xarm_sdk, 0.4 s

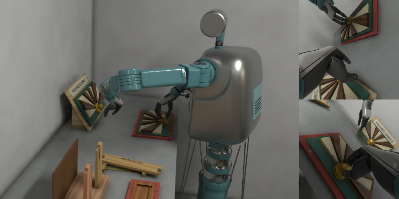R 351 -29 820, -1 0 -100, 75 66 0, 22, tips 15 28 125, 24 64 125, 6 65 125. L 542 220 863, 48 -2 -88, 19 98 8, 26, tips 15 -18 124, 15 -75 126, 7 -44 74. Base. Camera -404 1533 1529, 45 -83 -34, -86 -50 7
right.set_servo_cartesian([351.2, -29.5, 820.2, -179.8, -0.2, 131.7])
right.set_gripper_position(192)
right.move_thumb(15.1, 27.8, 124.7)
right.move_index(24.2, 64.4, 125.4)
right.move_middle(6.2, 64.6, 125.2)
left.set_servo_cartesian([541.6, 220.2, 862.8, 174.5, 28.3, 166.3])
left.set_gripper_position(231)
left.move_thumb(15.2, -18.4, 124.4)
left.move_index(15.3, -75.1, 125.6)
left.move_middle(6.6, -43.7, 74.2)
base.move(0.0, 0.0, 0.0)

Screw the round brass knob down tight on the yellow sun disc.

right.set_servo_cartesian([351.1, -29.3, 821.3, -180.1, 0.1, 125.2])
right.set_gripper_position(64)
right.move_thumb(16.2, 36.3, 122.7)
right.move_index(23.3, 60.0, 124.4)
right.move_middle(6.3, 61.1, 124.2)
left.set_servo_cartesian([541.7, 220.3, 862.9, 174.5, 28.4, 166.2])
left.move_thumb(15.2, -18.1, 124.4)
left.move_index(15.3, -74.9, 125.6)
left.move_middle(6.6, -43.8, 73.6)
